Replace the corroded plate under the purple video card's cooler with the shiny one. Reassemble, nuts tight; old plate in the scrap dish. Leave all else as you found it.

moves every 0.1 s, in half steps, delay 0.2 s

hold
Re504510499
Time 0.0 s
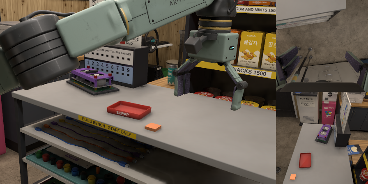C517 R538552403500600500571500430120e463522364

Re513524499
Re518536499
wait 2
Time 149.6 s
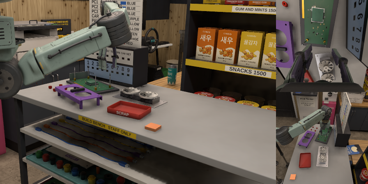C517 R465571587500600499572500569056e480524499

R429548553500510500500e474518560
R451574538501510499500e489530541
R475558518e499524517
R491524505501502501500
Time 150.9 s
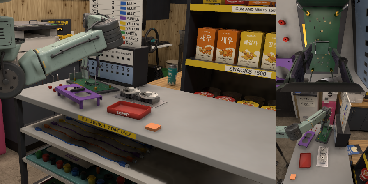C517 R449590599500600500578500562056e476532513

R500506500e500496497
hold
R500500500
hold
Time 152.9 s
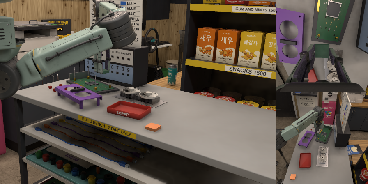C517 R468572565501600501565499576040e487524475

R559502396499490501500e504518395
R560502395497488500500e498522395
R560500397499488499500e492524401
R560504397500488500500e486526403
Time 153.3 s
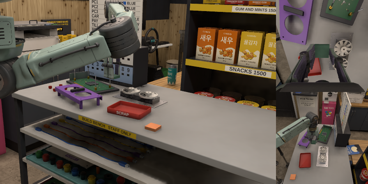C517 R482572540500600501557500582040e488528451

R556516401499488501500e483530409
R545548419497486500500e488544426
R530574447499486499500e495552450
R515558475e497532473
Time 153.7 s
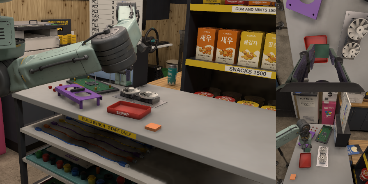C517 R493574522500600500551500586040e485535432

Re499510493
R499500499500500500500
hold
R500504500
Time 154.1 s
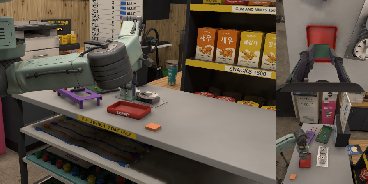C517 R495584517500600500546500589040e485540429

R501526501
R500550500
R500552500e502524493
R500540500e500514494
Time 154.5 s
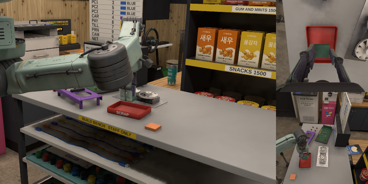C517 R495589517500600500546500589040e485543428

R500524500
R500514500500500500513
R500506500
hold
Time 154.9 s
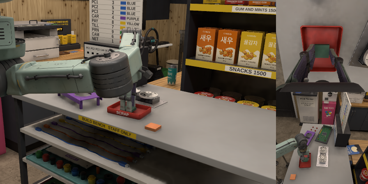C517 R496595517500600500546500589040e485546428

hold
hold
hold
hold
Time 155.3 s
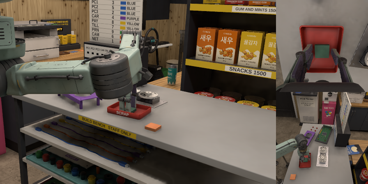C517 R495596517500600500546500589053e485546428

hold
R500466500
R501430499500500500506
R505402490500502500500e489446500
R512398478500504500500e473416489
R529420449500506500500e463432466
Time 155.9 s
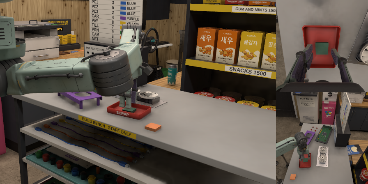C517 R496583516500600500547500588058e484540428

R547452421500506500500e464476446
R559478402500506500500e464506435
R559496396500506500500e461510435
R556516399499506501500e455496440
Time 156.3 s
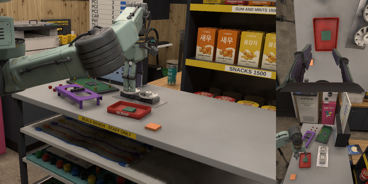C517 R505571501500600501550499586059e477532418

R553534407499506501500e459500448
R539566436499506499500e476526460
R521590464499506499500e490542471
R508564488
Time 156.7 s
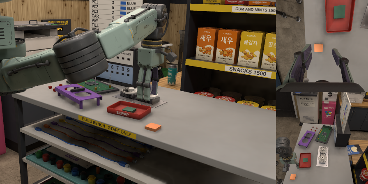C517 R515579482500600500554500584059e469534407

hold
R500502500
hold
R499506501
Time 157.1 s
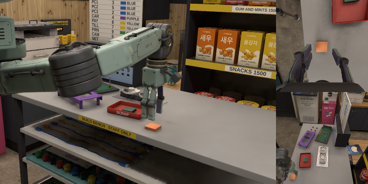C517 R516587481500600500555500583059e469538405

R500526500
R501548499
R501546499
R500530500500500500470e499510496
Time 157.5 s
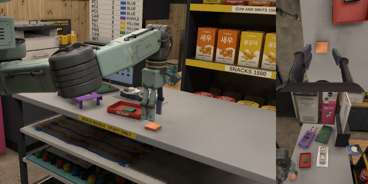C517 R516591481500600500555500583059e469541404

R499514499
R500506500
R500502500
hold
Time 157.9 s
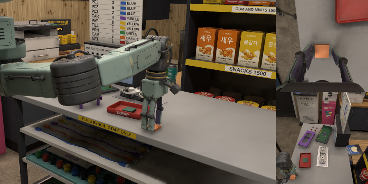C517 R516596481500600500555500583048e469543404

hold
R500486500
R500464500
R500422503500504500500e496460507
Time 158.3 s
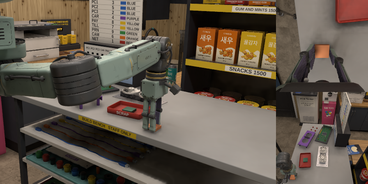C517 R516596481500600500555500583040e469543404

R494392508500506500500e497440517
R477396537500508500500e506440530
R459428571500508500500e518452543
R446460597500508500500e528460556
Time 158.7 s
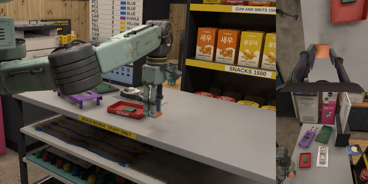C517 R515579482500600500558500582040e469533407

R438486610500506500500e533468565
R435498612500506500500e537476572
R435500612501506501500e536476579
R435500615501508501500e540488586
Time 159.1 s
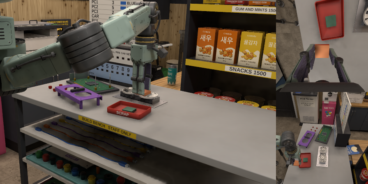C517 R502572506501600499563500578040e476525421

R434500614501508501500e545506595
R434502614501506501500e538504602
R435500615501506501500e525490606
R435498615501506499500e524504614
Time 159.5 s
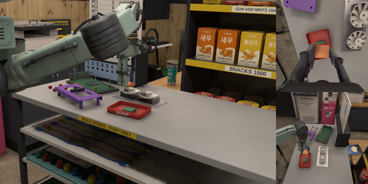C517 R488572530500600499567501575040e484524441

R435498612501506499500e521514617
R435502612503508500500e507504616
R437500611503508500500e492490614
R437498611501506499500e482488615
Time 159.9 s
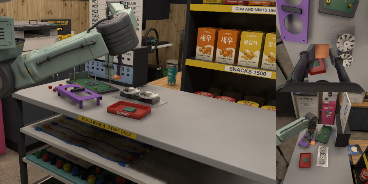C517 R476572551500600499570501572040e488524466

R435498612500506500500e473492618
R437500614501506499500e466496616
R438502613503506500500e459500612
R438516610503508500500e455510607
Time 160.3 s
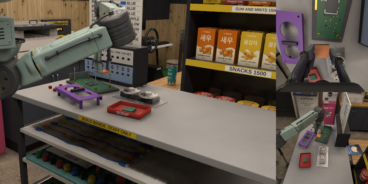C517 R461572578500600499574501568040e482522492

R446538597503508500500e460522592
R465576565501506499500e480536560
R486600529501506499500e502544528
R498576507e511534503
